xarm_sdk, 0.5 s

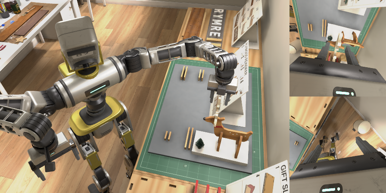R 374 -277 400, 0 0 -100, 0 -100 0, 110. L 447 396 317, 1 -1 -100, 81 59 0, 50. Base. Camera 907 -258 1141, -59 37 -72, 58 81 -7
right.set_servo_cartesian([374.3, -277.2, 399.9, 180.0, 0.0, 0.0])
right.set_gripper_position(850)
left.set_servo_cartesian([447.0, 395.8, 316.9, 180.0, 0.7, 126.2])
left.set_gripper_position(385)
base.move(0.0, 0.0, 0.0)

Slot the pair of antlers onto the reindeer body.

right.set_servo_cartesian([374.2, -277.2, 400.1, 180.0, 0.0, 0.0])
left.set_servo_cartesian([393.7, 364.6, 359.9, 180.0, 0.5, 126.3])
